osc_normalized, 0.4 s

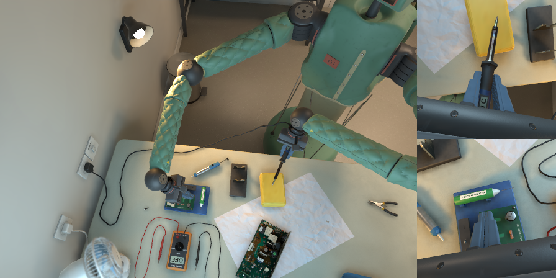R 937 -253 54, -26 51 -82, 89 45 0, 0. L 572 -6 139, 31 5 -95, 16 -99 0, 20. Base. Camera 1157 41 1257, -36 -29 -89, -58 82 -3

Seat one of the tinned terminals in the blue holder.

[0.001, 0.000, -0.001, 0.000, 0.000, 0.000, 1.00, 0.000, 0.000, 0.000, 0.000, 0.000, 0.000, 1.00, 0.000, 0.000, 0.001]
